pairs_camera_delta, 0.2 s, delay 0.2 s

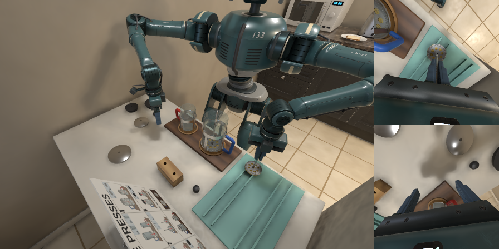R -139 -45 797, 1 73 68, -23 -66 71, 90. L 268 118 634, 0 73 68, 93 25 -27, 5. Base. Camera 1424, 0 -73 -68

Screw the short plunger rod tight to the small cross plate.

R: position x=+0 y=+1 z=+0 rotation rx=+0.1 ry=+0.0 rz=+0.0 | L: position x=+0 y=+3 z=+3 rotation rx=+0.2 ry=+37.9 rz=+35.5 grip=+15 | base forward=+0 left=+0 turn_left=+0.0
